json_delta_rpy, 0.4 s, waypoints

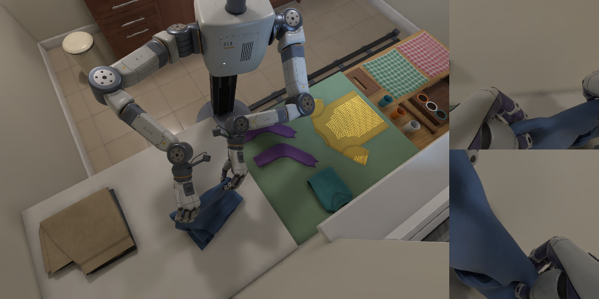R 707 -327 143, 41 -41 -81, 89 36 27, 4, tips 17 42 122, 20 62 125, 4 61 125, -13 58 122, -28 58 110. L 636 -173 145, 43 -57 -69, -90 -36 -26, 3, tips 16 -42 123, 20 -59 126, 3 -59 125, -13 -55 122, -28 -54 109. Base. Camera 796 -230 914, -36 11 -93, 22 97 3

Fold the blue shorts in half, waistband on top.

{"right": {"position": {"x": 13.5, "y": -2.6, "z": 18.7}, "rotation": {"roll": -4.3, "pitch": 0.0, "yaw": 2.5}, "grip": 0.00, "thumb": {"thumb_x": 1.6, "thumb_y": 22.7, "thumb_z": -11.1}, "index": {"index_x": 0.0, "index_y": -16.7, "index_z": -6.2}, "middle": {"middle_x": 0.1, "middle_y": -6.8, "middle_z": -2.8}, "ring": {"ring_x": 0.1, "ring_y": -1.6, "ring_z": -0.2}, "little": {"little_x": 0.0, "little_y": -0.1, "little_z": 0.0}}, "left": {"position": {"x": 10.9, "y": -0.9, "z": 15.5}, "rotation": {"roll": -1.3, "pitch": 0.8, "yaw": 3.2}, "grip": 0.00, "thumb": {"thumb_x": 3.5, "thumb_y": -25.4, "thumb_z": -12.2}, "index": {"index_x": -0.5, "index_y": 19.1, "index_z": -7.7}, "middle": {"middle_x": 0.8, "middle_y": 8.4, "middle_z": -3.9}, "ring": {"ring_x": 0.6, "ring_y": 2.2, "ring_z": -0.9}, "little": {"little_x": 0.0, "little_y": 0.1, "little_z": 0.0}}}
